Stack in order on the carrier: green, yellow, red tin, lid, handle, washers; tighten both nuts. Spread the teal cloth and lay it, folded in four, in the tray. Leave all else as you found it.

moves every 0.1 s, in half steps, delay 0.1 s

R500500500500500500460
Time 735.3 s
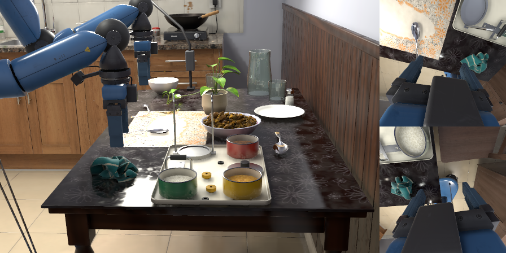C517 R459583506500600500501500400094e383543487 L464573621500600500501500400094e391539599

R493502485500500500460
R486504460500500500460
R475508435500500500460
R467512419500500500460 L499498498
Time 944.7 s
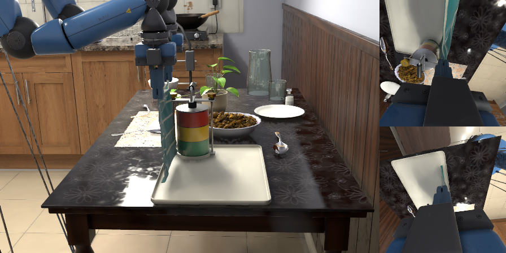C517 R480566532500600500400500508002e402526527 L484566584500600500400500508002e412523614

hold
hold
hold
hold
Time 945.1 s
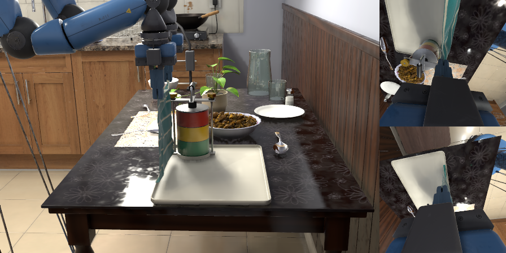C517 R480566532500600500400500508002e402526527 L484566584500600500400500508002e412523614

hold
hold
hold
hold
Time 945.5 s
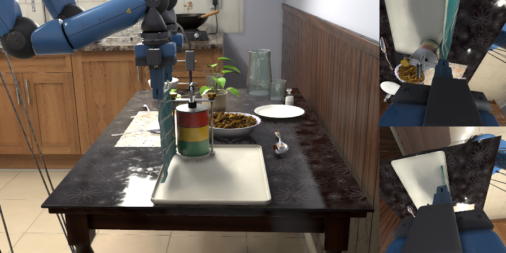C517 R480566532500600500400500508002e402526527 L484566584500600500400500508002e412523614

R477520501499500496500 L477522503501500494500
R451542504499500493500 L453544505500500490500
R427550505498500488500 L427550508500500487500
R415548507499500483500 L414548508499500486500
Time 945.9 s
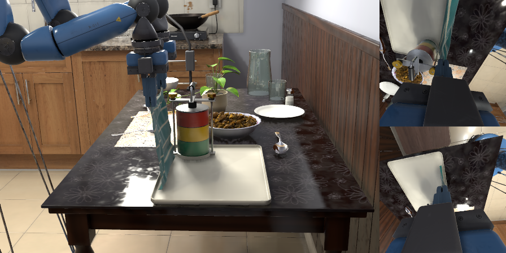C517 R474572533504600500400504508002e395529527 L478572584505600500400505508002e405526616

R418552507499500483500 L418552507500500487500
R428556507499500483500 L428554507500500490500
R437558505499500483500 L437558505498500491500
R440560505499500483500 L440560503498500491500
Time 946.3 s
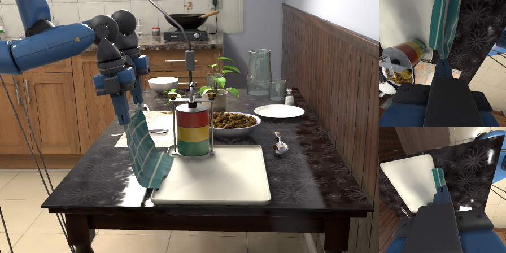C517 R456584534517598499402517507002e371535526 L460583586514599499401514507002e385534624

R440560505499500483500 L439560504499500493500
R437558505499500483500 L437558505499500493500
R434558505499500483500 L435558506498500491500
R434558505498500481500 L435558506500500490500
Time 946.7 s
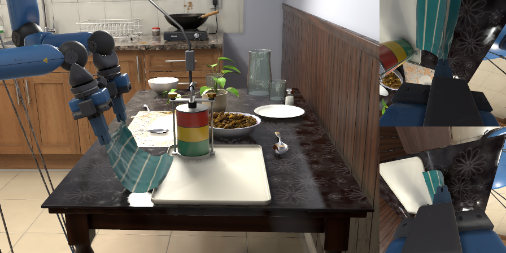C517 R443597535530596498405530507002e350534522 L447597586520598499402520507002e371535631

R437558505498500481500 L435558506500500490500
R437558505499500483500 L437558505498500491500
R437558505500500482500 L437560505498500491500
R437558505500500482500 L437558505499500493500
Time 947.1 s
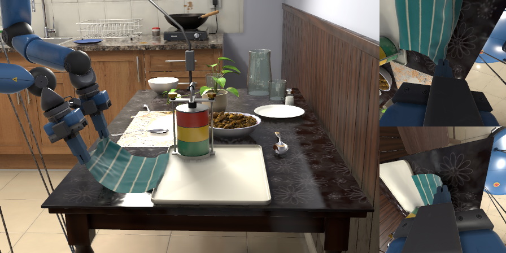C517 R429610536542591496410542507002e334531516 L433610588527596498404527507002e360535640

R437558505499500483500 L437556505499502493500
R440554505499500483500 L440554505498502491500
R450544505500500487500 L451546504498500494500
R465532505501500492500 L466532502499500496500
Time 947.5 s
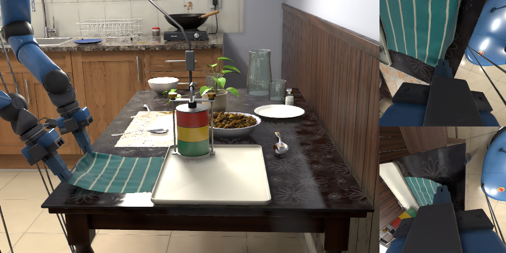C517 R415622537554584495416554506002e329527504 L419622589533594498406533507002e357533648

R484516503 L483516501
R496504501
hold
hold
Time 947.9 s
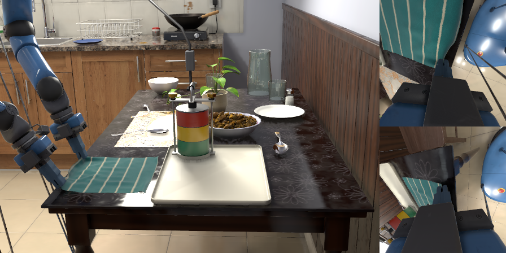C517 R412625538556583496417556506002e333526499 L416625589535594497406535507002e358533650

hold
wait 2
R500498500 L500498500
hold
R498500501499500498500
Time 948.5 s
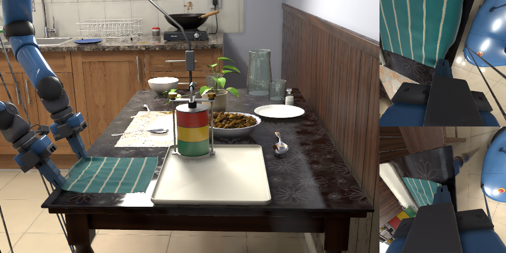C517 R412625538556583496417556506002e332526499 L416625589535594497406535507002e358533650

hold
hold
R499500498500500500528 L500500500500500500528
hold
hold
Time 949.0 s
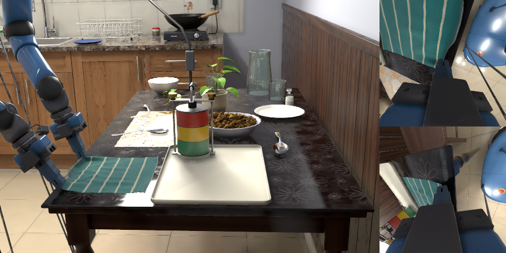C517 R412625538556583495418556506002e333526498 L416625589535594497406535507002e358533650

hold
hold
hold
hold
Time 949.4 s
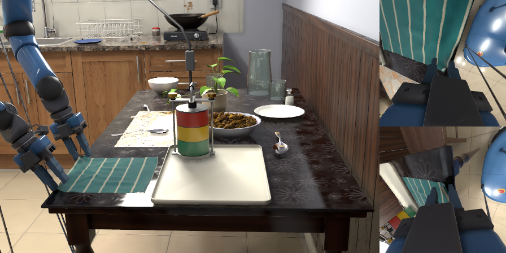C517 R412625538556582495418557506030e333526498 L416625589535594497406535507030e358533650

R487492500502500512500 L486492501502500512500
R464478501503500532500 L464478504503500532500
R467458504504500533500 L466458502503500532500
R487442503503500523500 L486442501504500520500
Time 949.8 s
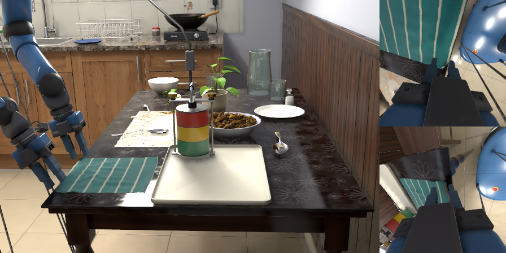C517 R408623537547588496412547507030e330525498 L412623589524597498403524507030e357533650

R526452500501500517500 L525452503505500512500
R566482495501500517500 L568482501505500509500
R593502494501500517500 L594502498506498508500
R600508490501500517500 L602508499508498506500
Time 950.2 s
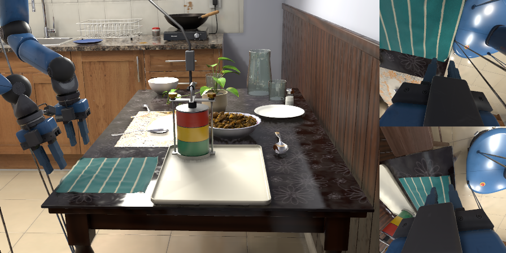C517 R413614538533594497406533508030e327527509 L417614590513599501401513508030e357534645

R602510489502500519500 L602508499509500505500
R600508490502500519500 L601508497509500505500
R599506491501500517500 L600506499508500506500
R596506491500500516500 L598506500507500505500
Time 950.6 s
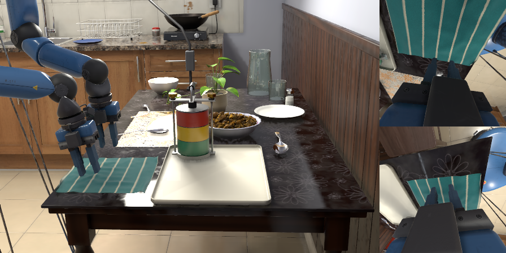C517 R435616536520598499402520508030e348534522 L439616589508599507401507508030e372535630

R595506492501500517500 L595506500508500504500
R593506494500500518500 L594506498509500505500
R582504493500500516500 L582504500507500505500
R563504495500500513500 L564502499505500503500
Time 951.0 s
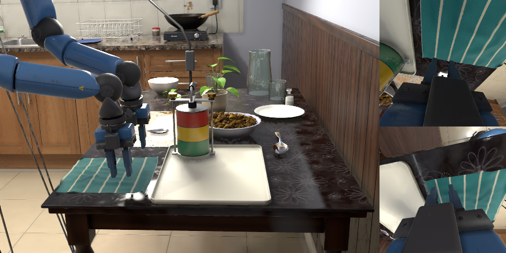C517 R456618534506600500401506508030e377534526 L460618589503599513400502508030e394531618

R539502497501500507500 L538502500
hold
R497496500500500500500
R496496501
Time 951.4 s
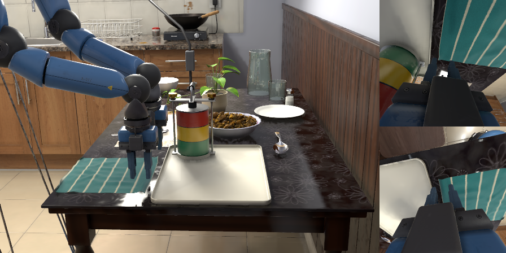C517 R466619533500600500400500508030e391530527 L470619589501599515400500508030e405526614

hold
hold
R503502500
R503502500 L503502500
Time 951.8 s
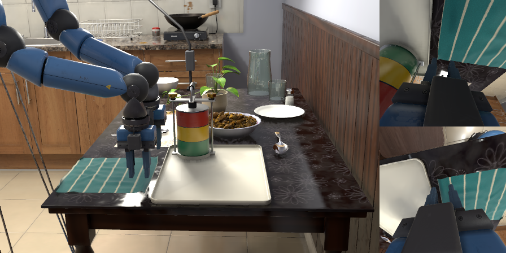C517 R465618533500600500400500508030e391530527 L470618590502599515400500508030e405526614

hold
hold
hold
R499516498 L500514500500498500500
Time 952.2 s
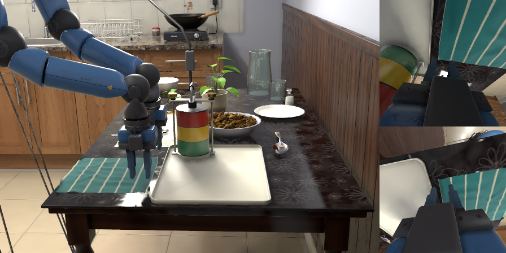C517 R466619533500600500400500508030e392530527 L470619590501599515400500508030e405526614

R499532498 L500528500
R500534500 L502530499
R500530500 L502528499
R500526500 L500526500
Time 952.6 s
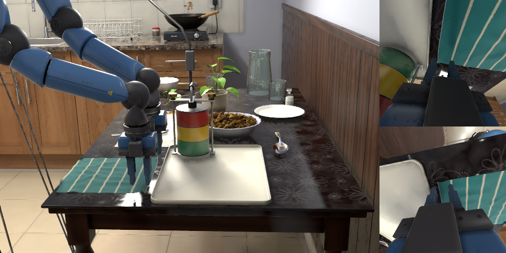C517 R465624533500600500400500508030e394529527 L470623590501599515400500507030e409524612

R500522500 L498524501
R500514500 L498514501
R500504500
hold
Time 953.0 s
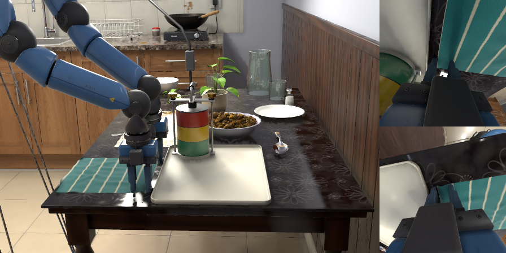C517 R466628533500600500400500508030e398528528 L470628589501599515400500508030e414520609

hold
R500502500500502500492 L498502501501500502492
hold
hold
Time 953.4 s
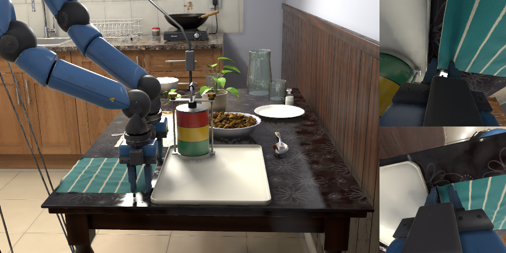C517 R466628533500600500400500509030e398528528 L470628590501599515400500507030e414520609

hold
L500502500500500500492
R500502500502500499492
L500502500500500500494
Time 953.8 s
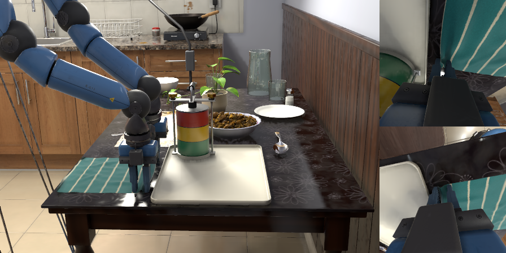C517 R466628533500600500400500509016e398528528 L470628590501599515400499507014e414520609

R500502500500500500494
L500502500500500500497
R500502500500500500497
L500502500500500500497
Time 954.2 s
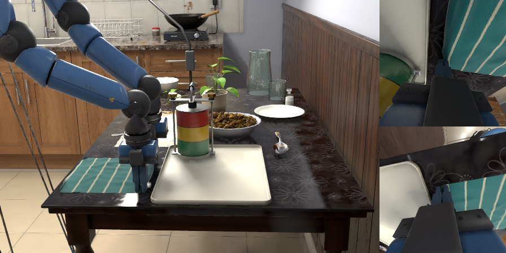C517 R466628533500600500400500509002e398528528 L470628589501599515400499507002e414520609

R499502498500500500497
R497500500 L498500501
R490488500500500497500 L493488501500500497500
R486472501499500493500 L486472501499500493500
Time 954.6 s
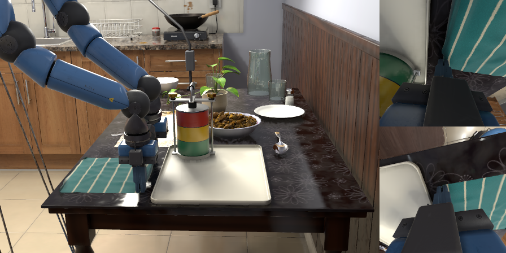C517 R465628533500600500400500509002e397528527 L470628590501599515400500507002e414520609

R480462501498500491500 L478464502499500493500
R476460502498500491500 L474460503500500490500
R471458503500500487500 L471456503499500486500
R476464502499500486500 L476464502499500486500
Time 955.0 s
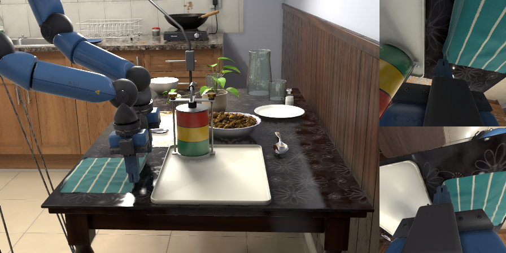C517 R461620534507600500401507509002e384532527 L465620590508599514400507507002e399529616

R487480500 L488482502
L498496501
hold
hold
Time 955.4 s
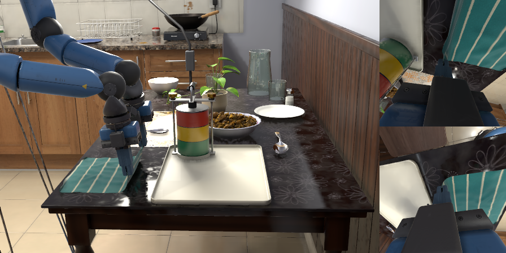C517 R458616534512599499401512508002e375534526 L463616590512598514401512507002e390532620

R500500500
hold
L497498500
R480492501499500493500 L480492501501502492500
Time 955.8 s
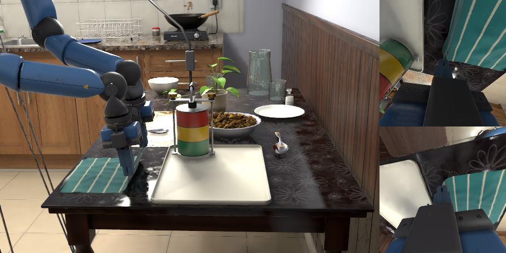C517 R458617534512599499401512509002e376534526 L463616590512598514401511507002e391532620

R455482505499500483500 L456482503499502483500
R428478507497500474500 L428478507500502474500
R410476509497500468500 L410478509499500467500
R400486510496500464500 L401488511496500464500
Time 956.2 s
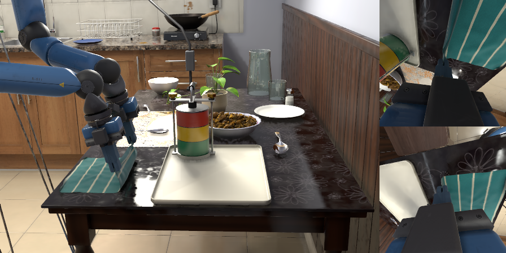C517 R448613535526597498404526508002e360535524 L452613591526595514404525508002e377535627

R401502509496500464500 L401504511495502463500
R412518510497498468500 L412520510497502474500
R427530508499498477500 L428532507498500488500
R440538505501500489500 L441540504500500510500
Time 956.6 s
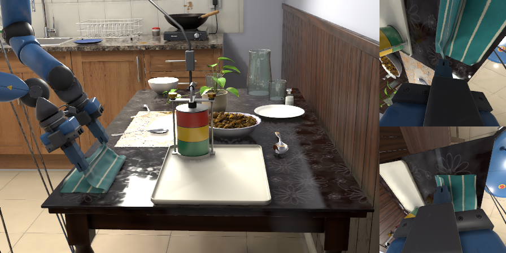C517 R427614537548587496413549507002e333530514 L432614593547587512412547508002e359534644

R448542503 L447542505501500530500
R453538502500500503500 L453536502502500537500
R458534503 L457534504503500532500
R474522503 L471522503502500522500
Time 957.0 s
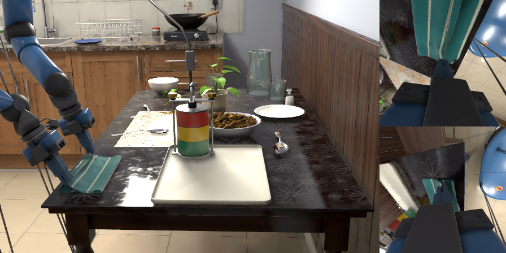C517 R416623537550586496414550507002e330527505 L421623593529595513404528508002e360534645

R488510502 L488508502
hold
hold
hold
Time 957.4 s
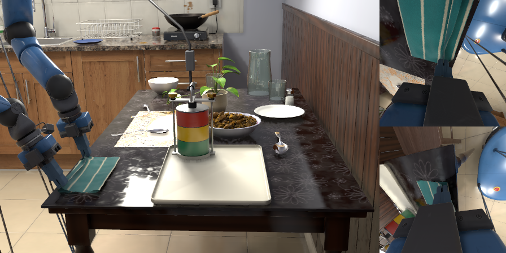C517 R413625538550587496414550507002e331527503 L418625594523596513403522509002e360534643

hold
hold
R497498500 L498500501
hold
hold
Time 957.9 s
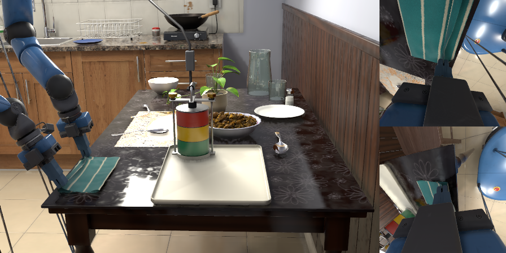C517 R413625538550587496414550507002e331527503 L418625594523596513403522509002e360534644

hold
hold
R500500500501500502524 L500498500500500500522
hold
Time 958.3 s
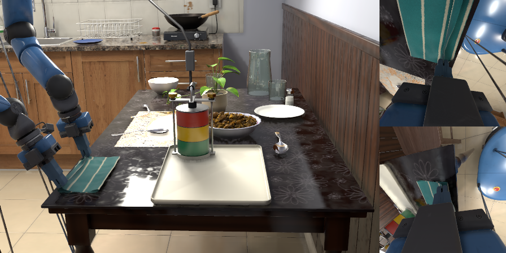C517 R413625538550587496414550507002e331527503 L418625594523596513403522509002e360534644

R500498500500500500500
hold
R500500500
hold
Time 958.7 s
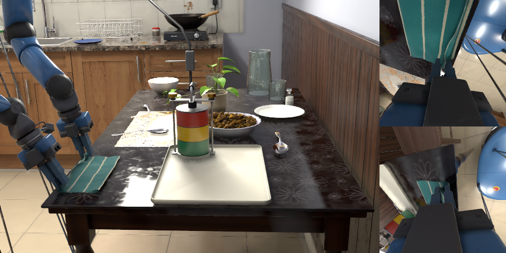C517 R413625538549587496413550507019e331527503 L418624594523596513403522509022e360534644

hold
hold
R497498500500500503500 L496498501501500504500
R477486501500500518500 L474486503502500522500
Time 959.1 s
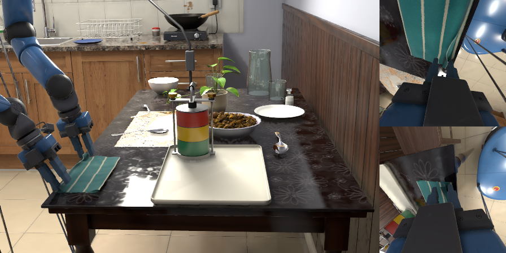C517 R413625538549587496413549507026e331527503 L418624594523596513403522509024e360534644

R458472503504500533500 L455468505502500537500
R464454506503494529500 L464446519501500530500
R483444504500486516500 L486432537497500513500
R501462502496466511500 L507446562495500504500
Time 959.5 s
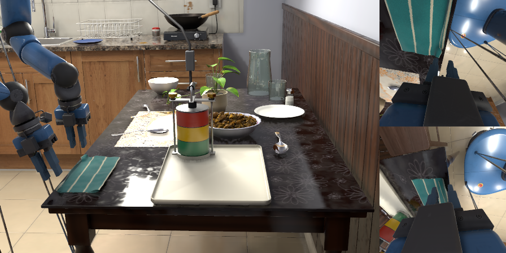C517 R407617538533594498406533505026e327526504 L411616597504599514400502509024e358534644

R517486502493444511500 L520468582494500502500
R528500503490432510500 L529480595491500502500
R534504501490428510500 L533480600491500502500
R534506498490426510500 L533478600491500502500
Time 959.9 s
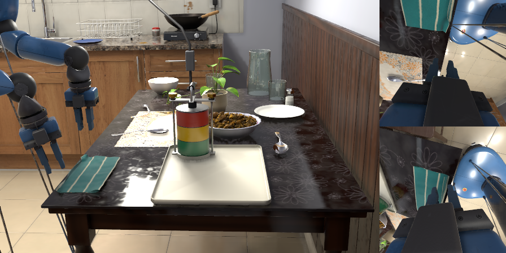C517 R410614539524597505410525463026e325527512 L416608615501600507400501509024e346531645

R533506496490426510500 L530478597493500501500
R533506496492426512500 L525482581496500501500
R534506498490426510500 L518488560496500501500
R532506497490426510500 L510494538
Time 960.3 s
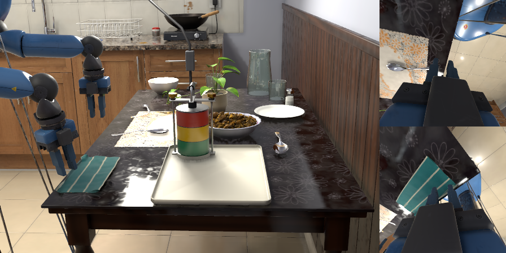C517 R418616538512599509442515420026e335531520 L422604633500600500400500509024e342531633

R529504497490430510500
R522502498492444509500
R516502497495458507500
R509502498497476503500
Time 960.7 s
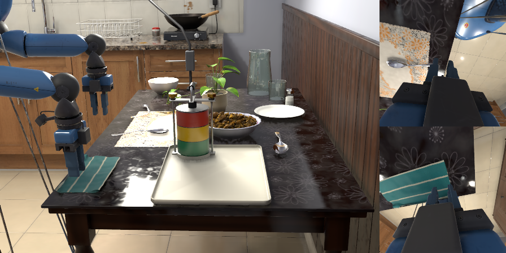C517 R424617538501600506484507401026e346534522 L423603637500600500400500509024e344532630

R503500500498492501500
hold
R500500500500500500500
hold
R500500500500500500516
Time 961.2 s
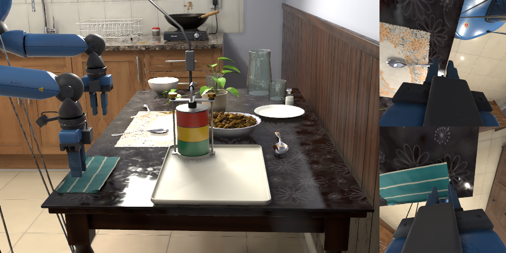C517 R424617538500600506492506400026e349534523 L422603636500600500400500509024e344532630

R497514500
R494534499502498499500
R494540499
R497536500
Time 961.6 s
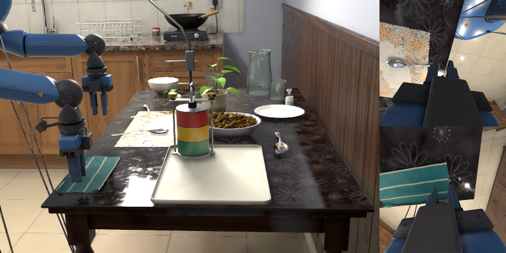C517 R424622537500600506493506400031e349534523 L422604636500600500400500509024e344532630

R500530500
R500528500
R500518500
R500506500
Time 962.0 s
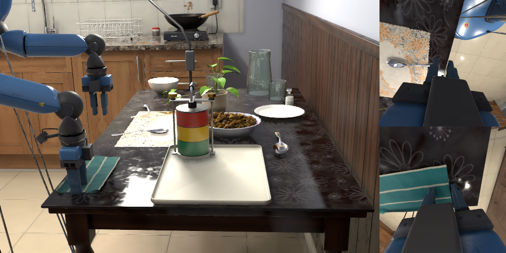C517 R423628537500600506493506400042e352535523 L422604636500600500400500509024e344532630

hold
R500504500500498500500
hold
R500504500500500500492
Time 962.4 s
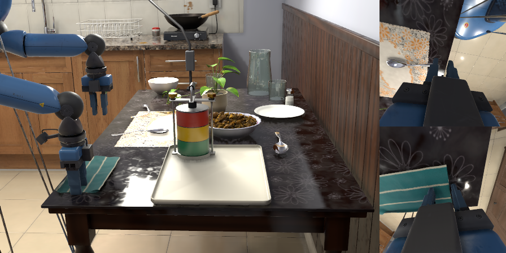C517 R423628537500600506493506400042e352535523 L422603637500600500400500509024e344532630

hold
hold
hold
R500502503503500500492
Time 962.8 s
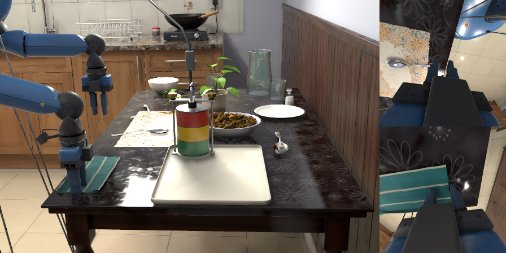C517 R423628537500600505493505400034e352535523 L422604636500600500400500509024e344532630

hold
R500502503502500499492
hold
R501502502502500499492
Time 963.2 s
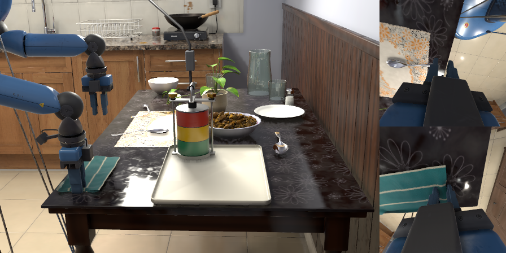C517 R423628537501600505493505400021e352535523 L422603636500600500400500509024e344532630

hold
R500502500501500502494
hold
R500502500500500500497
